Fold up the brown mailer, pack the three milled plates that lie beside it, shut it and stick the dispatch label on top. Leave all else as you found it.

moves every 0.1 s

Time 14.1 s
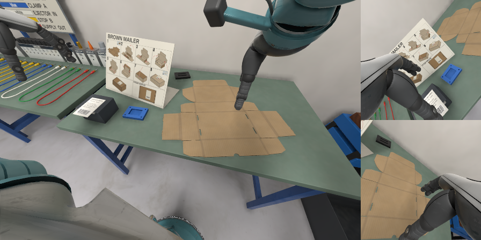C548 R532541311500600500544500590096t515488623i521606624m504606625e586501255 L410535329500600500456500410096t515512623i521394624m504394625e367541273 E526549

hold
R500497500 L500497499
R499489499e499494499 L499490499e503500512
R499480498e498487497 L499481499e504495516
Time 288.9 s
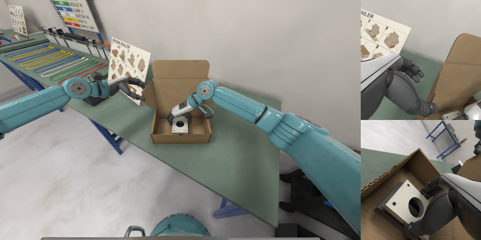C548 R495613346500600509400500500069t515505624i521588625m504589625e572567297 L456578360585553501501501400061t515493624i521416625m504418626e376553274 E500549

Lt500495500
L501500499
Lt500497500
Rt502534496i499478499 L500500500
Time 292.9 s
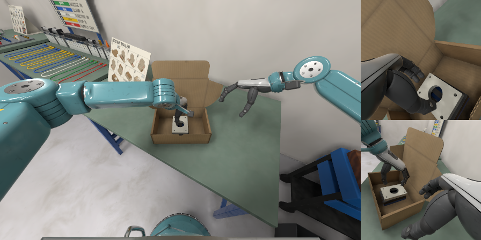C548 R546578339456587479442491581081t515498624i521595626m504595625e617554270 L496603344499600499467499406056t515488625i521418625m504418626e417546302 E500549

R511498513496516511500 L500530500501500499500e501515498
R511498513496516510500 L499524500
R511497512496515510500 L500517499
R511498513495515511500 L499514499t501499500m500499500
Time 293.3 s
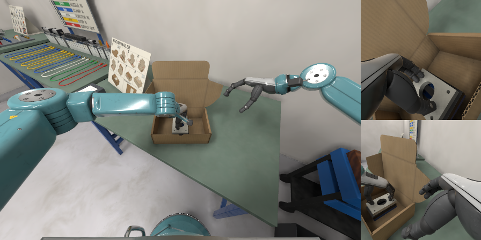C548 R550577345439578486464489593081t515498624i521595626m504595625e620556266 L496611345500600501467501406056t514489624i521418625m504419625e418550302 E500549

R511500514495515511500 L498514499
R511499514495515511500 Lm500498500
R511499513495515510500 Lt502498500
R511498514496516510500e505496493
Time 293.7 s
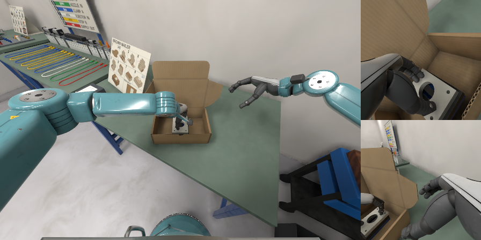C548 R554576350425566495487492599081t515498624i521595626m504595625e621556263 L496611345501600500466501406057t514490624i521418625m504418625e418550302 E500549

R510499514496516510500 Lt503498501
R510499513495515511500 Lt503498501
R510499512496514510500 Li499499500m500498501
R506500508497509506500 Lt503498501
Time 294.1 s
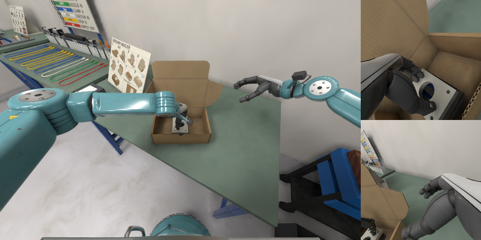C548 R558574356417554509510498599081t515498624i521595626m504595625e623555260 L496610345501600500466500406057t514490624i521418625m504418625e418550302 E500549

hold
R500500502 Lt504498501
hold
Lt504497500
hold
R500501502 Li501500500
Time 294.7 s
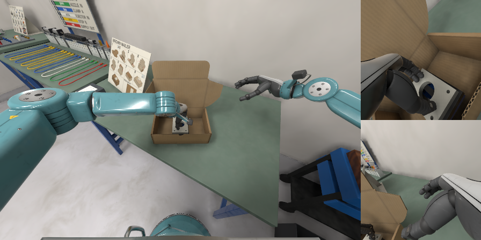C548 R559574357416553511513500599081t515498624i521595626m504595625e623555260 L496610345500600500466500406057t514489624i521417625m504418625e418550302 E500549

R500502503 Lt504497500
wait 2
R500501502 Lt505497501
Li500501500
Lt505496501
R497502503t500506500i500497500m500495500
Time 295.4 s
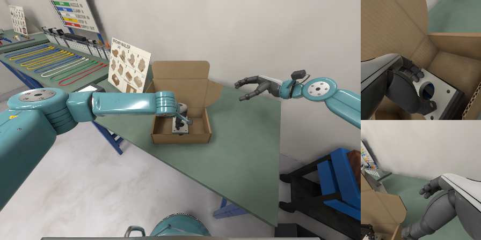C548 R559574357416553511513500599081t515498624i521595626m504595625e623555260 L496610345500600500466500406057t515489624i521417625m504418625e418550302 E500549

R493503507
R489505511t500505500i500497500m500495500 Lm499499501
R488506512499501500500t500505500i500496500m500495500
R488506511t500505500m500495500
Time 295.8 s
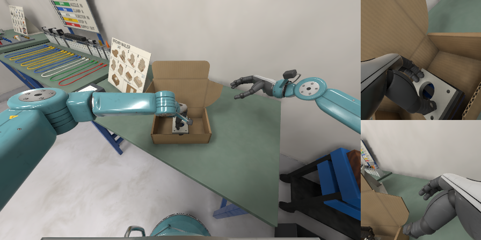C548 R555576360416553511513500599070t515505624i521591626m504589625e620557264 L496610345500600500466500406057t515489625i521418625m504418625e418550302 E500549

R488505511t500505500i500497500m500495500
R488505511t500505500i500497500m500495500
R487505510499500500500t500505500i500496500m500495500 Lt506496500
R487504507t500505500m500495500
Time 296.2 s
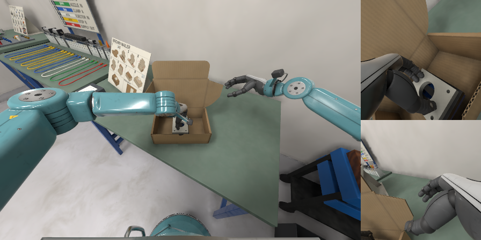C548 R549577364416553511513501599058t515511624i521586626m504583625e617558269 L496610345500600500466500406056t515489625i521418625m504418625e418550302 E500549

R487503505t500504500i500496500m500495500
R486502503t500504500i500496500m500495500
R486501502t500504500i500496500m500495500
R486501502i500496500m500495500
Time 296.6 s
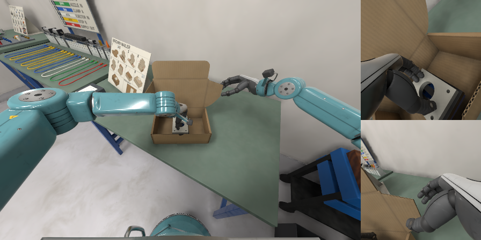C548 R543578365416553511513501599048t515516624i521582626m504576625e615559272 L496610345500600500466500406056t515489624i521418625m504418625e418550302 E500549

R486501501t500503500i500495500m500495500e497498505
R489501501t500503500i500495500m500495500e498497504 Lt506495500
Rt500504500i500495500m500495500
Rt500504500i500494500m500495500
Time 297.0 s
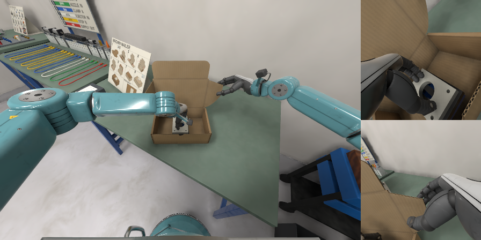C548 R539578365416553511513501599038t515520624i521576626m504570625e614559274 L496610345500600500466501406057t515489624i521418625m504418625e418550302 E500549

Rt500504500i500494500m500495500 Li500500501
Rt500504500i500494500m500495500 Lm500499502
R500501502t500504500i500494500m500495500
Rt500504500i500494500m500495500
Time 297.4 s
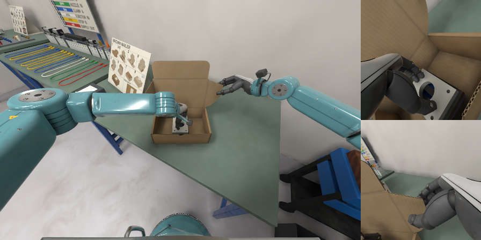C548 R539578365416553511513501599027t515524624i521568626m504564625e614559274 L496610345501600501466501406056t516489624i521418626m504418626e417550302 E500549

Rt500504500i500494500m500495500 Li499499499
Rt500504500i500494500m500495500
Rt500505500i500493500m500494500 Lm500498501
Rt500505500i500493500m500494500 Lt504495501
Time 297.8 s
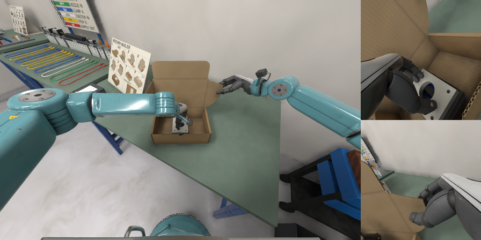C548 R539578365416553511513501599015t516529624i521561626m504558626e613559274 L496610345501600501466501406056t517489624i520418625m504418626e417550302 E500549

Rt499505500i500493500m500494500 Li501500500
Rt499505500i500493499m500495499
Rt500505500i500494499m500499499 Lt503496500m499498500
Rt500505500 Lt503496500
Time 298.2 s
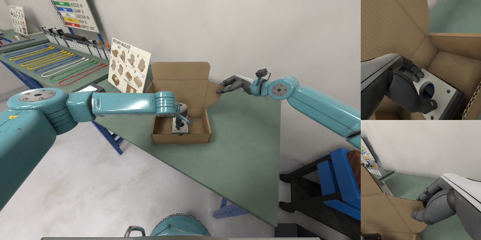C548 R539578365416553511513501599002t515535625i521552625m504552625e613559274 L496610345500600501466501406055t517488625i521418625m504418626e418550302 E500549

Rt500501500i500499500m500499500
Rt501514495i499491496m500494497 Lt503497500
Rt503527488i498482491m501489495 Lt502497500
Rt505535481i498477487m501486492
hold
Rt505534481i497477487m500486492 Lm500499501
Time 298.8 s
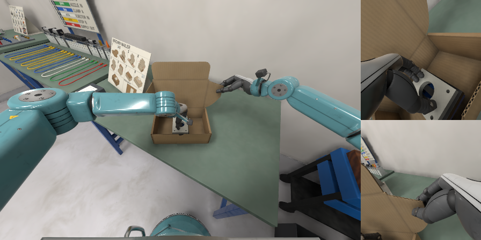C548 R539578365416553511513501599000t515539624i521550625m505551625e613559274 L496610345500600500466500406056t516488624i521418625m504417625e418550302 E500549

R501501500500502500500t505534482
R500502494500507500500 Lt502498501
R498502487500512500500 Lt501498501
R496502484500515500500
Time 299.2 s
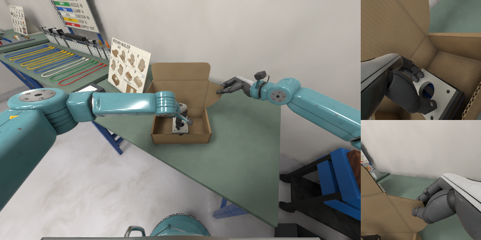C548 R539578363418553519523501597000t515539624i521550625m505552625e615559271 L496610345500600500466500406056t516488625i521418625m504418625e418550302 E500549

R493502485500516500500 Lm500499501
R491501487500516500500
R488501487500516501500
R486500488500516501500 Lt501498500
